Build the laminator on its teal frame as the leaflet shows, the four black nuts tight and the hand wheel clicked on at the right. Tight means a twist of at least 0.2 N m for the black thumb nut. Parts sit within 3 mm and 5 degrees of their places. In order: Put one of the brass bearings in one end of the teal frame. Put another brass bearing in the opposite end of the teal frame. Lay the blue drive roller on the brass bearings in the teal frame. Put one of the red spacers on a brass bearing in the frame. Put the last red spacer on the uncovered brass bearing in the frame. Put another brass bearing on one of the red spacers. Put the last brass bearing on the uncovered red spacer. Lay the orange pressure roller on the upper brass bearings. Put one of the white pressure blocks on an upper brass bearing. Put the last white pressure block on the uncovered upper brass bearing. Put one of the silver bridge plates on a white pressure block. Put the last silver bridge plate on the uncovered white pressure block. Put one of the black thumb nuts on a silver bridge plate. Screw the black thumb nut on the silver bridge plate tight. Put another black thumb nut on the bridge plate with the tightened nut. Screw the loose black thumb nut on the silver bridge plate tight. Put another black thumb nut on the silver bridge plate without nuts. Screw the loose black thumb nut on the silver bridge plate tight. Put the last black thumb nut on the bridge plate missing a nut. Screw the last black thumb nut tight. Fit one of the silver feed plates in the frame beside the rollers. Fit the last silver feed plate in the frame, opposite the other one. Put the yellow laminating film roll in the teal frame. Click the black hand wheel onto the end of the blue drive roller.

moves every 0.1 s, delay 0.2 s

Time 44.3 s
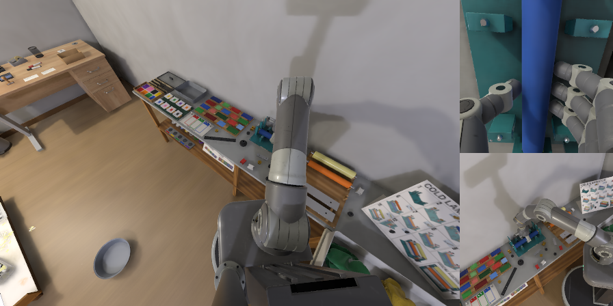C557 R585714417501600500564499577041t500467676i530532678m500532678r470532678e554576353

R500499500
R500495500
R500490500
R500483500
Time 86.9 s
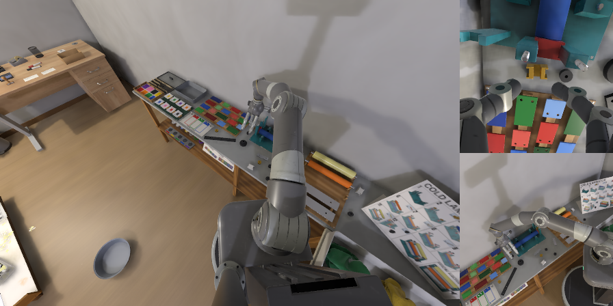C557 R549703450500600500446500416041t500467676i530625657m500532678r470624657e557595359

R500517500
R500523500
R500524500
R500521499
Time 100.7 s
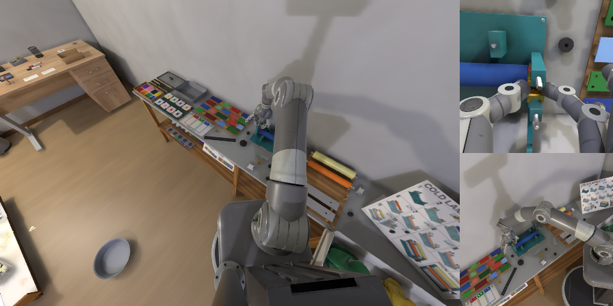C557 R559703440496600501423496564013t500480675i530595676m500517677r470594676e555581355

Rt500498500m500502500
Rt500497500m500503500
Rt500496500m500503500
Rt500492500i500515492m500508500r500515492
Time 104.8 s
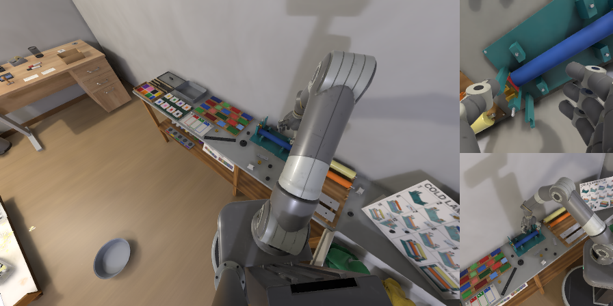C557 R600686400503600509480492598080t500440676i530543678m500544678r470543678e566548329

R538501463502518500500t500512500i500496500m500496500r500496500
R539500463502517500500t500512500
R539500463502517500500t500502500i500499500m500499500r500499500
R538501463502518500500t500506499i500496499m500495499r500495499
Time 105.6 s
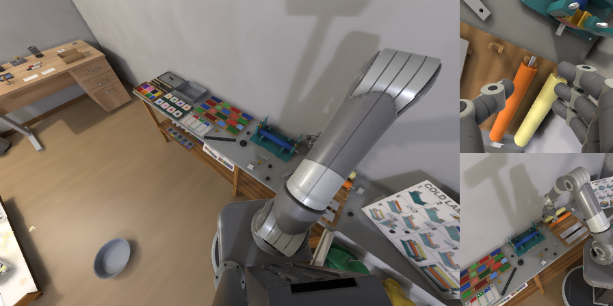C557 R634686366509599513534484593054t500458676i530536678m500536678r470536678e579543315

R538504464504517500500t500502500i500501500m500501500r500501500
R535510466504516500500m500502500
R526519477502512500500
R514526489501506500500
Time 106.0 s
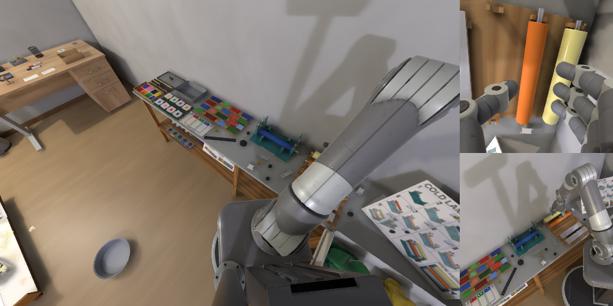C557 R650689351513598516558480579050t500462675i530535678m500535678r470535678e588544308

R506524498
R502518500
R500509500500500500500
hold
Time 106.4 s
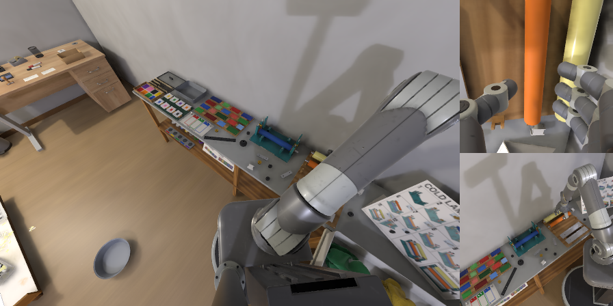C557 R654699348513598516562479576052t500462675i530536678m500536678r470536678e596550309

hold
hold
R501508502
R502517503
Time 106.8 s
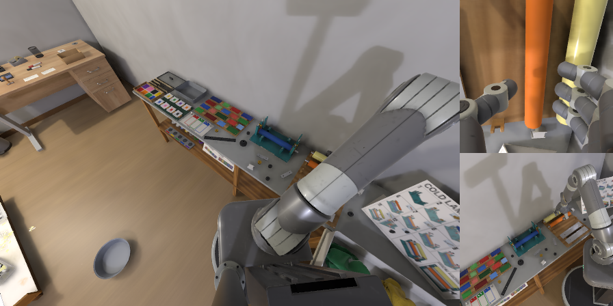C557 R654699348513598516562479576052t500461675i530536678m500536678r470536678e596550309

R502523503
R503523503
R502520502
R502516502
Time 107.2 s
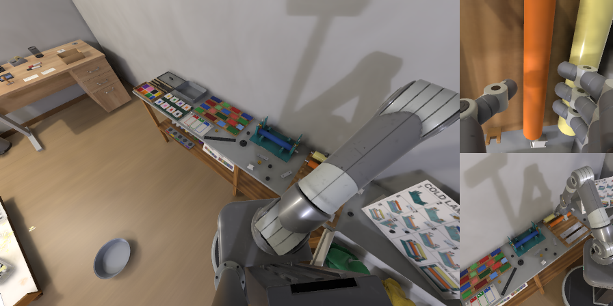C557 R655708349513598516562480576052t500461675i530536678m500536678r470536678e601557311

R501511502
R500507501
R500503501
hold
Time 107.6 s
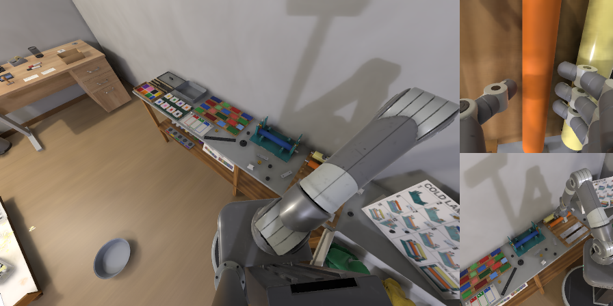C557 R656714350513598516562480576052t500461675i530536678m500536678r470536678e604561313

hold
Rt500504500i500496500m500496500r500496500
Rt500511500i500489500m500488500r500488500
Rt500511500i500489500
Rt500503500i500499500m500499500r500499500
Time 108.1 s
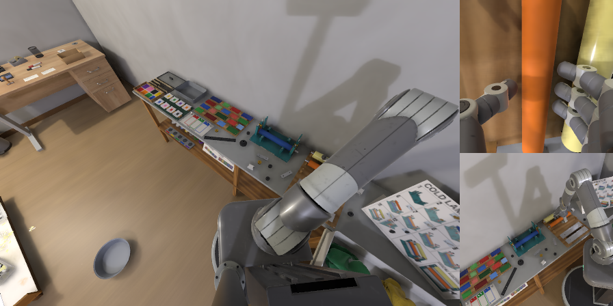C557 R656714350513598516562479576044t500465676i530532678m500532678r470532678e604561313

Rt500509497i500497498m500496498r500497498
Rt500519493i500492497m500491497r500491497
R500499500t500524491i500488496m500487496r500487496
R500494500t500522492i500488497
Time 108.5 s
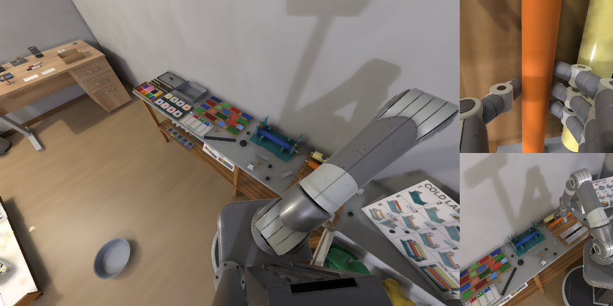C557 R656714350513598516562479576035t500470675i530529677m500528678r470529677e604561313

R500487500t500523492i500487497m500486497r500487497
R501477500
R500466500
R497458502t500524491m500487496
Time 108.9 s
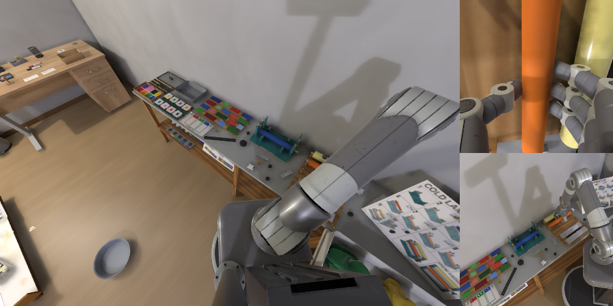C557 R656709350513598516562479576034t500470675i530528677m500527678r470528678e602558312

R493455505
R484458515499500501500
R474465524498500502500
R466476532497500502500
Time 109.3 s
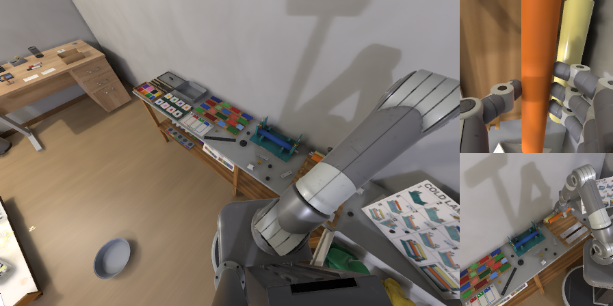C557 R653692353513598516562480576034t500470675i530527677m500527678r470527678e590547310

R463486535497500502500
R462490536497500502500
R462491536497500502500
R461492537497500502500
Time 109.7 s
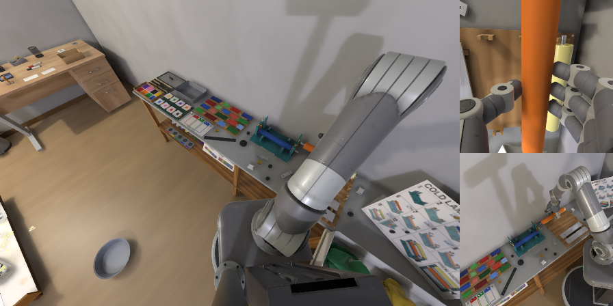C557 R637684368510599512563485576034t500470675i530527677m500527678r470527678e577544318

R462492536498500502500
R461492536498500502500
R462491535497500502500
R461492535497500502500
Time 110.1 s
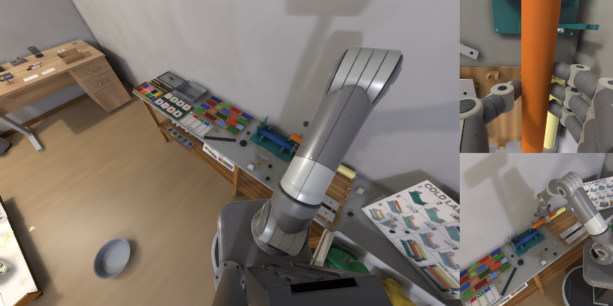C557 R620682384507599508563489577034t500470675i530528677m500527678r470527678e566545326

R461492536498500502500
R462492536498500502500
R462492535498500502500
R462495535498499502500
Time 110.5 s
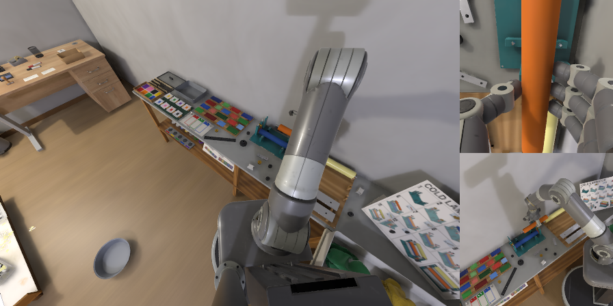C557 R603679400504600504564495577034t500470675i530528677m500527678r470527678e557549333

R463501534498500502500
R471515528498500502500
R479527520
R490531509
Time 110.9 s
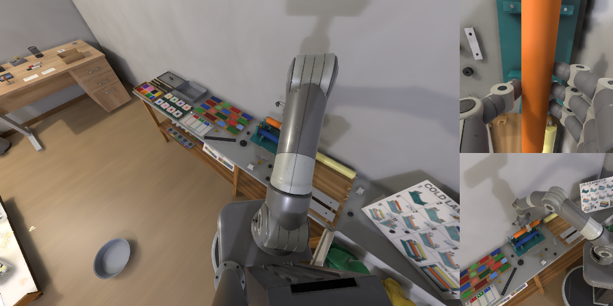C557 R588681415501600500564499577034t500470675i530528677m500527678r470527678e552556341

R497528502
R501520499
R501513499
R501505499
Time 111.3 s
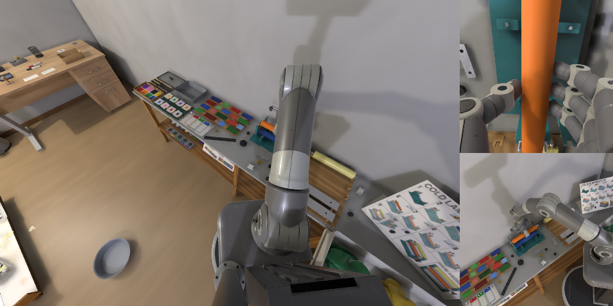C557 R585694417500600500564500577034t500470675i530528677m500527678r470527678e552564347

R500499499
hold
hold
R500499500500500501500
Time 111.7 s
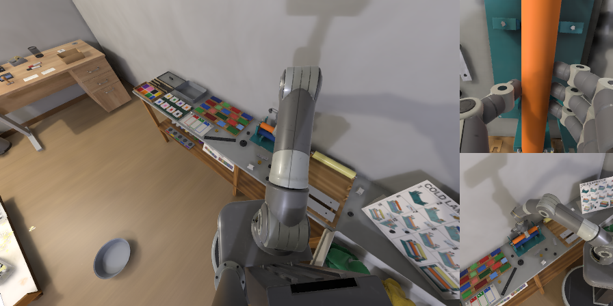C557 R585696417500600500564500577034t500470675i530528677m500527678r470527678e552565347

R500501500
R500503500
R500505500
R500506499
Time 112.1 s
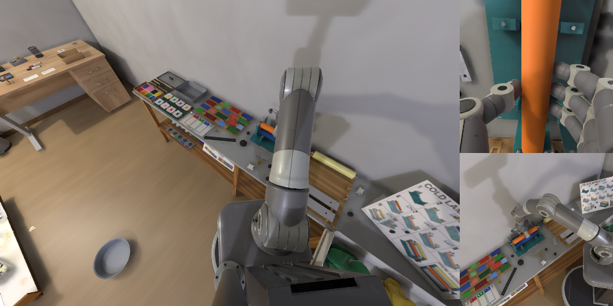C557 R585697417500600500564500577034t500470675i530528677m500527678r470527678e553566348

R500506499
R500506499
R500505500
R500504500
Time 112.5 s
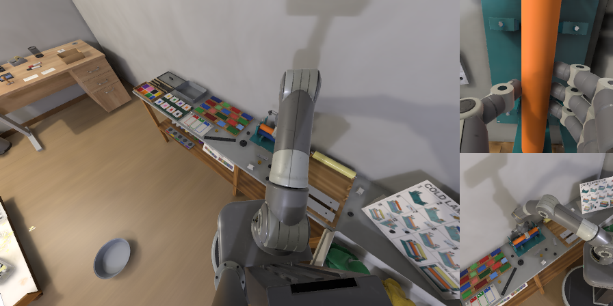C557 R585701417500600500564500577034t500470675i530528677m500527678r470527678e553568349

R500502499
R500500499
hold
R500498500
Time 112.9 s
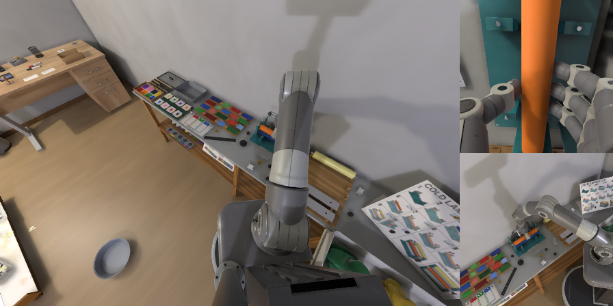C557 R585703417499600500564500577034t500470675i530528677m500527678r470528678e554569349

hold
R500500500t500518494i500491498m500490497r500490497
Rt500506498i500497499m500497499r500497499
R500500499t500499500i500501500m500501500r500501500
Rt500498500i500502500m500502500r500502500
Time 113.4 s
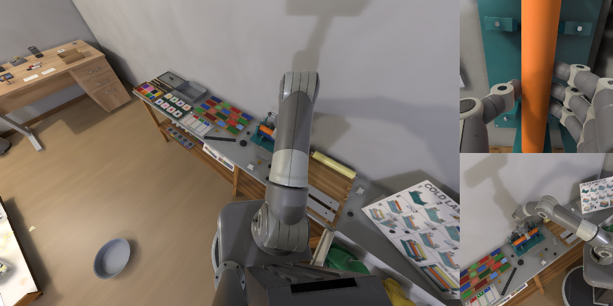C557 R585703418500600500564500577035t500469675i530528678m500528678r470528678e554570350

Rt500497500i500503500m500503500r500503500
Rt500496500i500504500m500504500r500504500
R500500500t500494500i500505500m500506500r500505500
Rt500496500r500504500
R500499500
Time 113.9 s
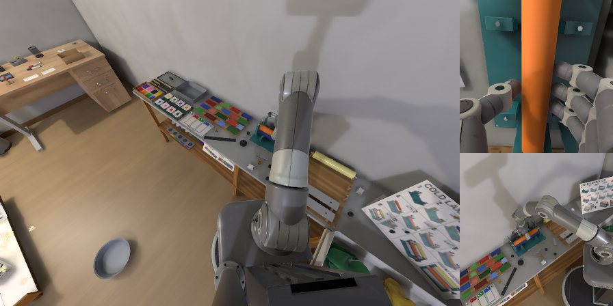C557 R585703417500600500564500577043t500466675i530532678m500532678r470532678e554569350

R500495500m500501500
R500490500
R500483499
R499478498
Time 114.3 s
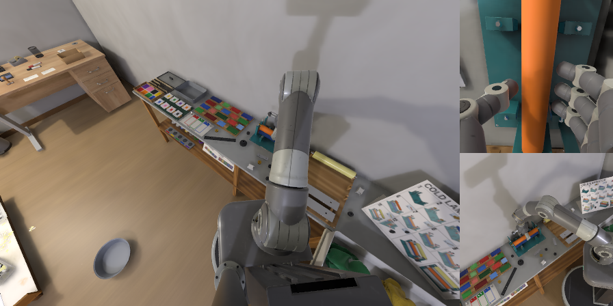C557 R585702418500600500564500577050t500463675i530535678m500536678r470535678e553568349

R495475495
R491478490
R489487487
R490495487
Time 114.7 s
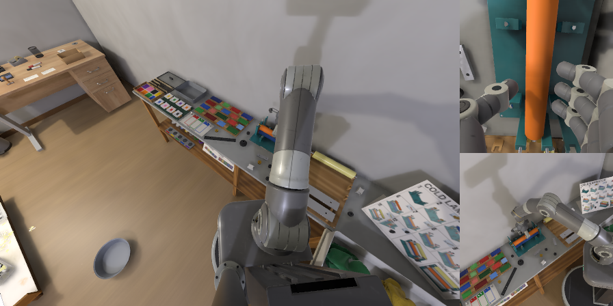C557 R584692416500600501564500577050t500463675i530535678m500536678r470535678e551561344

R494499493
R498500498
hold
hold
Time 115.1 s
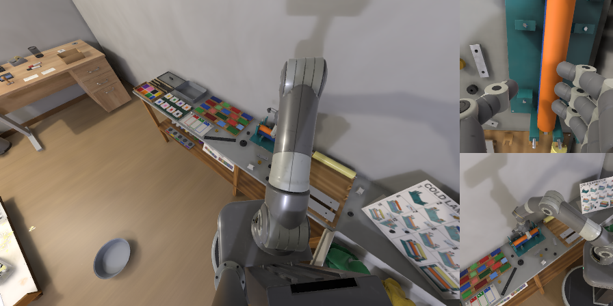C557 R581690412500600501564500577050t500463675i530535678m500536678r470535678e549557342

hold
Rt500499501i500501500r500501500
Rt500492503i500514503m500508502r500513502
Rt500474506i500536504m500525504r500537503
Rt500458503i500566492m500540502r500561495
